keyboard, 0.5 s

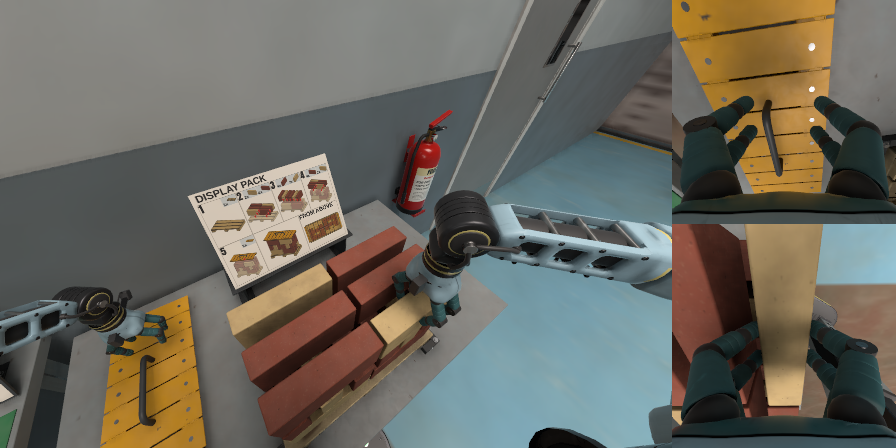R 165 427 205, 0 100 0, 55 0 -84, 43, tips 18 -29 130, 19 30 131, -19 30 131, -19 -29 131. L -525 665 211, 0 100 0, 92 0 38, 62, tips 19 39 131, 19 -39 131, -19 -39 131, -19 39 131. Base. Camera 779, 0 71 70, 100 0 0

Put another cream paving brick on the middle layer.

R> a1 r10 z23 thumb 0 -36 9 index 0 48 16 middle 0 48 16 ring 0 -47 15 L> x1
